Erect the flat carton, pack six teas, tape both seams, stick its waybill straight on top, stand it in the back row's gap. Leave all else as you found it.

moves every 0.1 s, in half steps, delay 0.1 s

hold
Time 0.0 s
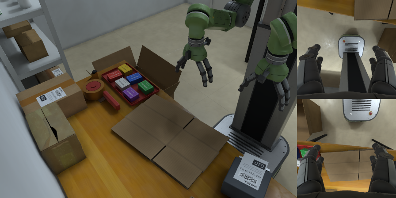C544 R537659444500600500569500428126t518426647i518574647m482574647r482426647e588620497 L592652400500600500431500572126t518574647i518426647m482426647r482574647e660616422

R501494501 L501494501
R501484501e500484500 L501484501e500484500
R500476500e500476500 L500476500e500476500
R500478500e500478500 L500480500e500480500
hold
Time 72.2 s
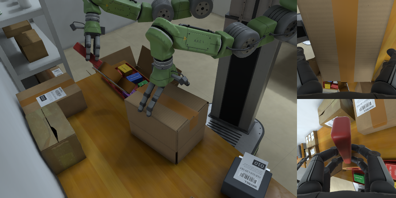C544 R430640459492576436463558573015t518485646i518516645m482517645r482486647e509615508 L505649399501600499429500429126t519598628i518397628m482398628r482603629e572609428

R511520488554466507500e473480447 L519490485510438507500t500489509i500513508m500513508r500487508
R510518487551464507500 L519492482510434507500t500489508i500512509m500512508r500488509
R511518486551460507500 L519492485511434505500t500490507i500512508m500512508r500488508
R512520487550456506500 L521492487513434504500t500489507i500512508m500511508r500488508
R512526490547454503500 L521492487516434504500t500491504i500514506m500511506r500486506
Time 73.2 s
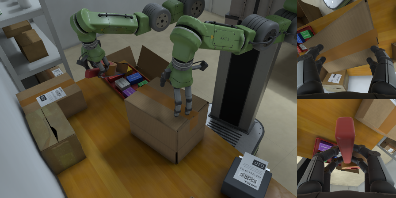C544 R435657455496598520408489538015t518486646i518517646m482517646r482486647e502611482 L513641391487598514534518408117t518568647i518435647m482436647r482564647e584602422

R514542491531444496500i499460477m499462478r499539475e509524476 L522494485520436499500t500491500i500512500m500512500r500489500e522484491
R514544491530444495500i499460476m499462478r499539475e509510484 L521498487521436498500t500490500i500512500m500512500r500489500e517506488
R513540493527444495500i499460476m499462477r499539474 L519494485521436495500t500490500i500512500m500512500r500489500e515500487
R515544492525442494500e515524490 L521498487524438495500t500491500i500512500m500512500r500488500e515502487
R514546494520442494500 L521498487525438494500t500491500i500512500m500512500r500488500
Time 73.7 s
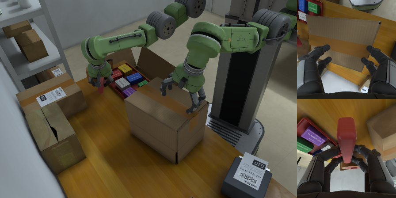C544 R437669453484590541402490485015t519486646i518517646m482518646r482486647e507618476 L517639388478595522580530448088t518557647i518453647m482452647r482548647e591597421

R513546493517444494500e518522501 L521496484525438494500t500491500i500512500m500512500r500488500e515506487
R513554495513454495500 L521502487527438492500t500490500i500512500m500512500r500488500e512514487
R508556497508466500500e514526502 L519502485527440492500t500490500i500512500m500512500r500488500e514512488
R508558500506482500500i499460475m499461477r499538475 L519504485528440491500t500490500i500512500m500512500r500488500e514504488
R504546498e501502496 L519500485528440491500t500488500i500507500m500510500r500489500e514506488
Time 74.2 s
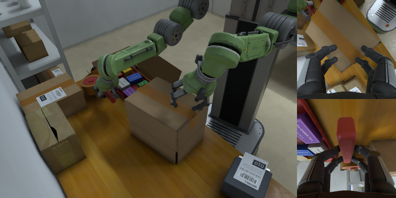C544 R439684451471586542417500444015t519486646i518517646m482518646r482486647e514626477 L521640384470591529595530506056t518542647i518470647m482470647r482531647e595599418

R504534501 L519504488531440488500t500488500i500505500m500505500r500494500e514508488
R503522500502500504500t500521490i499468483m499469484r499530483e498500496 L521504487531442488500t500488500i500504500m500504500r500496500e512510487
Rt500507497i500488496m500489496r500511496 L519506488532442486500t500491500i500501500m500501500e512506490
R503504503t500499500i500501500m500501500r500500501 L519506485532442486500t500493498i500512496m500512496r500488496e512506490
Rt500499500r500500501 L518508487533444485500t500498500i500501500m500501500r500499500e511506488
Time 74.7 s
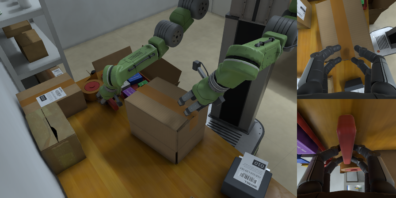C544 R439692451469584544419500442016t518485646i518517646m482517646r482485646e514626476 L526640380462586535579510561030t518525647i518479647m482479647r482521647e600601416

R503494503t500499499i500501499m500502500r500499500 L518510487533444485500t500496499i500504499m500504499r500496499e511512488
R501464501t500498499i500501499m500502500r500499499 L518510487535444483500t500489497i500512496m500512496r500488496e511510488
R503438500496504499500e499488499 L518512487536446485500t500500501i500498501m500498501r500502501e511510488
R517442491481518493500t500499500e497492500 L519518488538446483500t500501502i500495502m500494502r500506502e511514488
R531462482466532487500i500499500m500498500e494496503 L519524488538448480500t500504502r500510503e511518488
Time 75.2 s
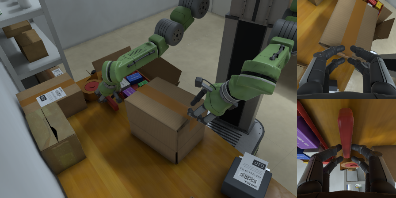C544 R439686451469585543418499443022t518482646i518520646m482521646r482483647e515625477 L530643376455580540538477590010t518516645i518489644m482490644r482510644e603603413

R536472476458542483500i500499500m500498500r500497500e492492506 L518530487538448480500t500501500e510514487
R539476476460548479500t500499500m500499500e489492506 L517536485539450479500e510518487
R539476476461548474500t500499501i500500501e487492505 L518540487540450480500e508520486
R537476475462548473500 L518540487540450480500e508524486
R539476476465550470500e485480510 L518540487540452478500e508520486
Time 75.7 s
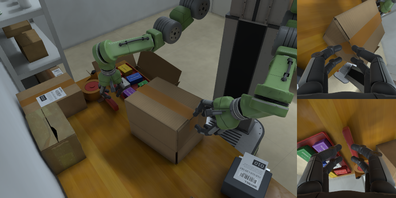C544 R448678444494598518403499476022t518481646i518519646m482520646r482481646e512624481 L534652373449573545489443581023t518520646i518480647m482480647r482520647e606608411

R540476478468550467500e482490516 L518542487540454478500e507522484
R539478476472550463500e482490516 L515556490535462481500e505526486
R539476473475550460500t500499500 L511562494526472486500e502526486
R539476473476548458500 L508542497514484491500
R539478476479546458500
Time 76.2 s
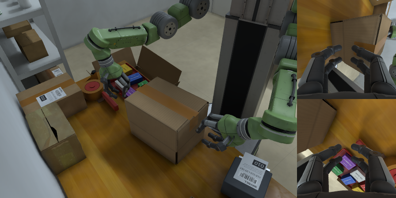C544 R459672436524596487405526517023t518480647i518520647m482520646r482480646e509620486 L537665369444567549452426547024t518520646i518480647m482480647r482520647e608614407

R540480478482544455500 L501500501
R540478478483542451500
R539480476486540448500
R536482476487534452500e493500510
R524486487492522471500 L501498501
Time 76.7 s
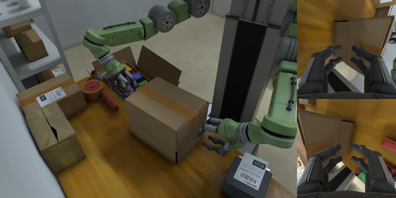C544 R470666429550576458436565542024t518480647i518520647m482520646r482480646e507615490 L538667369444567548450426545024t518520646i518480647m482480647r482520647e608615407

R511494497497508489500
hold
hold
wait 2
R503500503 L501498501
hold
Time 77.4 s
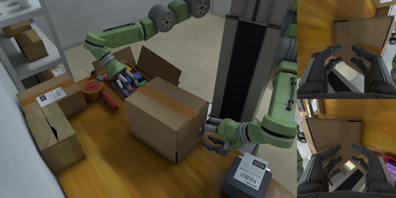C544 R472665427555567451450574545024t518480647i518520647m482520646r482480646e508616491 L538667369444567548450426545024t518520646i518480647m482480647r482520647e608615407

R502498504 L500498503
hold
L501498501
hold
R511498497 L493494507
R525498488499500499500 L479486519501502501500
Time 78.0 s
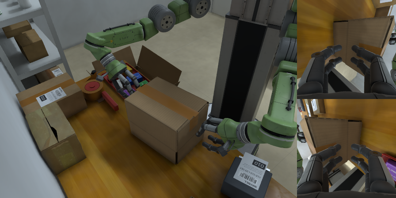C544 R472665427555568451450574545024t518480647i518520647m482520646r482480646e508616492 L537667369444567548450426545024t518520646i518480647m482480647r482520647e608615407

R531498482 L475484526503504500500
R526498484 L478490523
R515496490497500494500 L486490515504500504500
R507488496491500489500 L496486507509500511500
R518478498484500482500 L513478507515498519500e515516495
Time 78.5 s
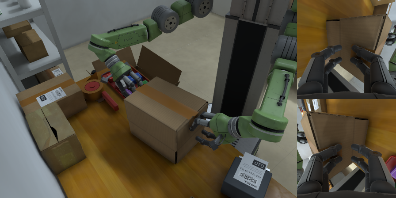C544 R478664424556566450451575544021t519482646i518520647m482520646r482481646e511617491 L532664374444566551451425544023t518519646i518480647m482480647r482518646e606614408

R542468499474498473500 L540470510525496529500t500502501r500504501
R565464498466494463500t500495502r500498501 L566464515534494537500r500505501
R581460496460492455500t500494503e514516508 L580460520540494545500t500504502e551522507
R585462495459492450500t500493503e520532505 L578466522543494551500r500506502e547532508
R582470492456492448500t500491503r500497501e521538501 L571472520544494552500t500505502r500507502e537528502
